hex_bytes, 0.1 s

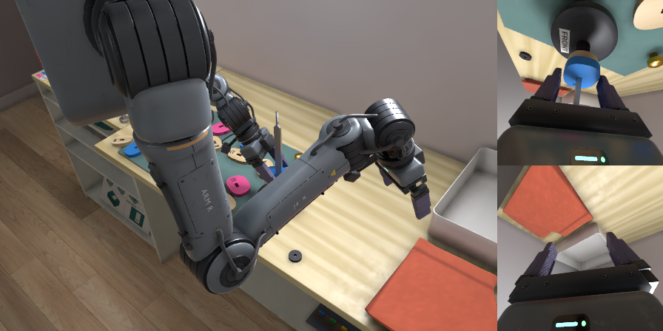R 268 661 648, 32 94 13, -37 0 93, 94. L 20 837 929, 52 82 -24, 41 0 91, 68. Base. Camera 948, -5 65 75, 100 7 0

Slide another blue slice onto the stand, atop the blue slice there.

80080080080080080000084980978B800800800480800800800
